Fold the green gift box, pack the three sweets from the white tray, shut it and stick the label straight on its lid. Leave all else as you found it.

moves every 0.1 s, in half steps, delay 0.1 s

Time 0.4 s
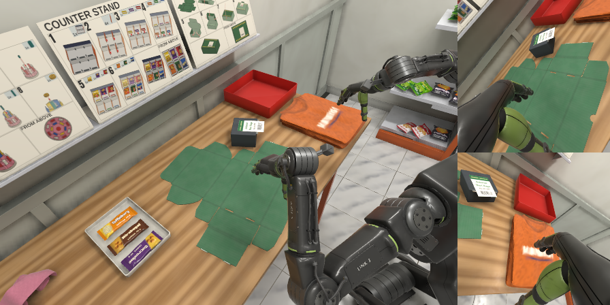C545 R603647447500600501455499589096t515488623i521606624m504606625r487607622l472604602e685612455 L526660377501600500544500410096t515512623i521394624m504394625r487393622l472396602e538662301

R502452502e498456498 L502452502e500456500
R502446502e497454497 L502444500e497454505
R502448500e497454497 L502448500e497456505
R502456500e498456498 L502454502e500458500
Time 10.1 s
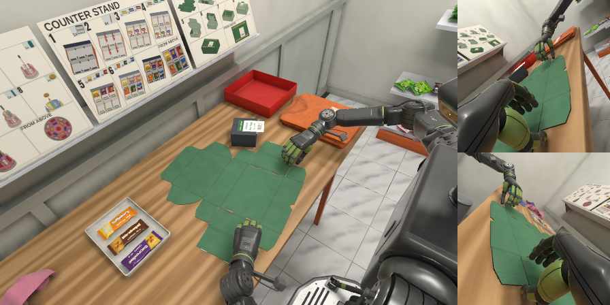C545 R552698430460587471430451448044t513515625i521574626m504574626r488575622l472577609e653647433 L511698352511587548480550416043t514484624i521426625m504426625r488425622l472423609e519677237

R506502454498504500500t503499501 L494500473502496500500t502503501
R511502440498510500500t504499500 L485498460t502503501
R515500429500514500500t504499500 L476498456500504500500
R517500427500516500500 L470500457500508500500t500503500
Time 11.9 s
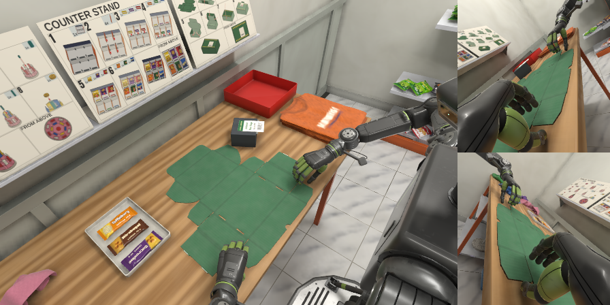C545 R559697408456587478422450462040t515520624i521574626m504574626r488575622l472577609e668639429 L499698335512587548479550416041t514482624i521426625m504426625r488425622l472423609e521669227

R499466513500502500500 L479462509500502500500
R498510517 L472504512500506500500
R497538513 L478532513
R497542505 L492540510
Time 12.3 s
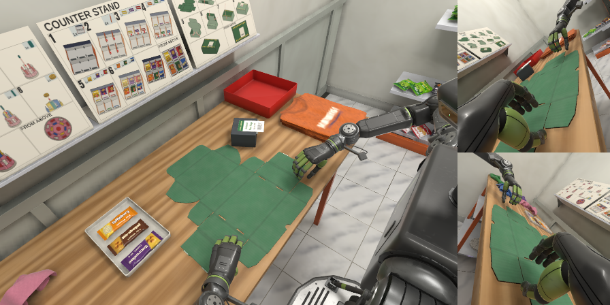C545 R559697410456587478422451462040t515520624i521574626m504574626r488575622l472577609e668640429 L494696337514587548476550417040t515481624i521426625m504426625r488425622l472423609e517670231

R498528498500500502500 L501530504
L504512499500500500500
R499510496t500495501 Lt500502501
Rt500493502 Lt502503501
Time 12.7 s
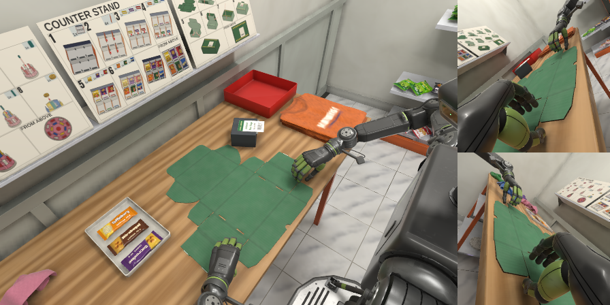C545 R559699411455587479422450462035t515525623i521574626m504574626r488575622l472577609e667642429 L495700338513587548476550417037t513478624i521426625m504426625r488425622l472423609e518672232

Rt500492502 Lt502504501
R498506498t501491502 L500504502t503505501
R498504498t501490502
R497504497t501489501 L502502502t503506501
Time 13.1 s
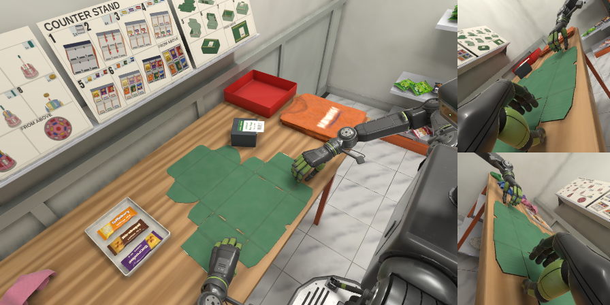C545 R559699411455587479422450462036t515523624i521574626m504574626r488575622l472577609e667641429 L494700338513587548476550417037t514478624i521426625m504426625r488425622l472423609e518672232

R497504495t501489501 L505502503
R494504491t501489501 L508502508t503506501
R489502486t501489501 L513502513t503506501
R486504483 L516502515
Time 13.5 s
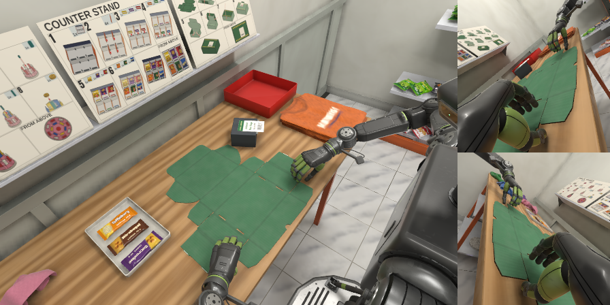C545 R557698409455587479422450462042t514517625i521574626m504574626r488575622l472577609e667641429 L496699340513587548476550417040t515481625i521426625m504426625r488425622l472423609e518672233

R488504482 L513502513
R488504484t503495500 L511504512t502504500
R489502486t504496500 L508502510
R492504490t504498500 L508502507
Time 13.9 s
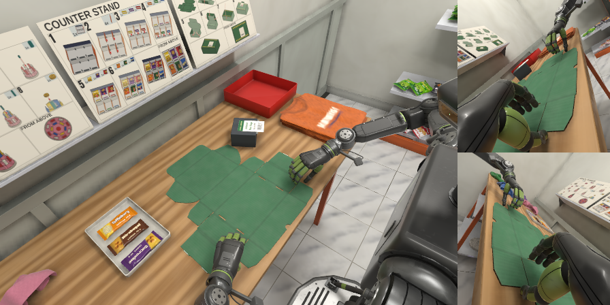C545 R555698407455587479422451462046t514514625i521574626m504574626r488575622l472577609e665642430 L498699342513587548476550417042t516483625i521426625m504426625r488425622l472423609e517673234

Rt504500500 Lt501502500
Rt503501500 Lt501501500
R499502496t503502500 Lt501500500
hold
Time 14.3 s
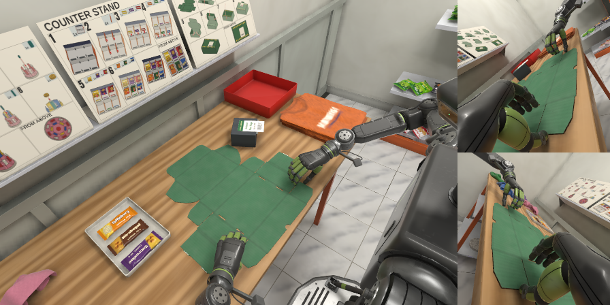C545 R555698406455587479422450462043t516516624i521574626m504574626r488575622l472577609e665642430 L498699342514587548476550417042t516483624i521426625m504426625r488425622l472423609e517673234

Rt501502500 Lt500499500
hold
R499500496t500502500 L502502502
R494496493t500502500 L503500505
R494490493t500503500 L506494507t500499500
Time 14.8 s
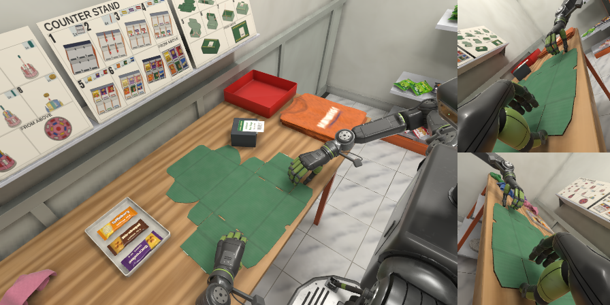C545 R555698406455587479422450462044t515516624i521574626m504574626r488575622l472577609e665643430 L499699343514587548476550417042t515483624i521426625m504426625r488425622l472423609e517673234

R495482495 L505484505t500498500
R495472495t501506500 L505472505t501496500
R492464492t502507500 L508462507t501494500
R491460486498502500500t502509500 L510460510t502493500
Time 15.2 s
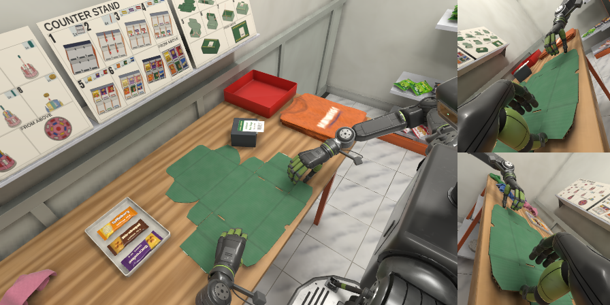C545 R554693405455587479422450462046t514514625i521574626m504574626r488575622l472577609e665640431 L499694344514587548476549417045t513486625i521426625m504426625r488425622l472423609e516672234

R486460483t503510499 L516460515t503491500
R483462479t503511499 L519464520t504490500
R478468476t504512499 L522470524t505488499
R490472490t505512499 L513472513t506486499
